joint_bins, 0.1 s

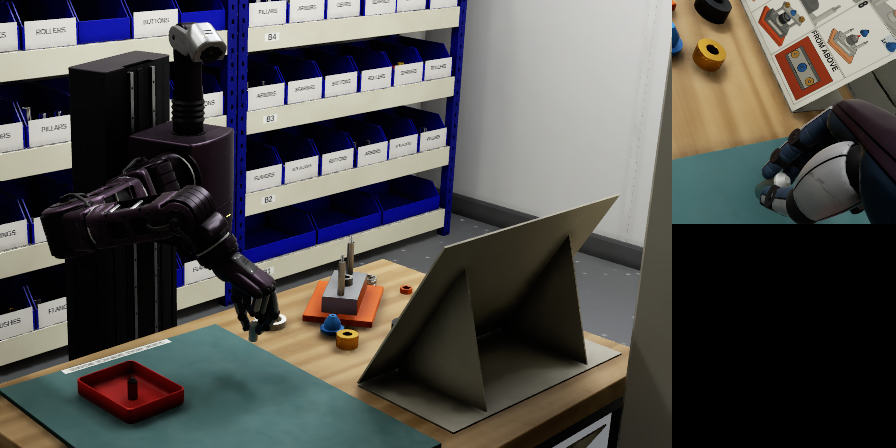R joints 114 86 -96 82 101 -73 -19, 453 -482 78, 0 0 -100, 97 25 1, 6, tips 12 29 104, 20 45 106, 5 49 105, -8 34 49, -18 34 44. Torso joints 505. Base. Camera 1176 -1876 759, -37 87 -31, 91 40 4

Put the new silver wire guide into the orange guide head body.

128 126 132 143 124 127 146 0 128 128 128 128 128 128 128 128 128 128 128 128 128 129 127 128 128 128 128
